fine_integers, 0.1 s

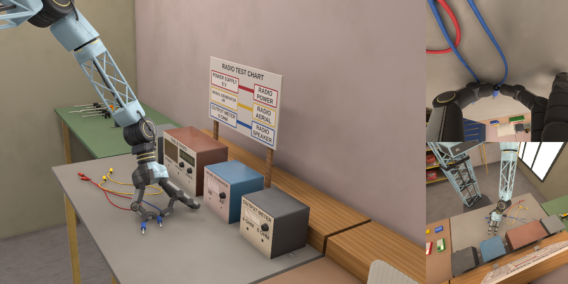R 653 -245 8, -23 -42 -88, 72 -68 14, 10, tips 0 -18 157, 30 120 161, 0 15 160, -30 120 161. Camera -293 -934 680, 83 44 -34, 48 -88 3
65268,-24508,765,25703,10558,-5474,980,0,-1841,15706,3034,12030,16090,0,1469,16031,-3034,12035,16086

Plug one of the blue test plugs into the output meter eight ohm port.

65328,-24571,536,25665,10510,-5455,0,0,-1619,15795,3034,12433,15701,0,969,16031,-3034,12437,15698
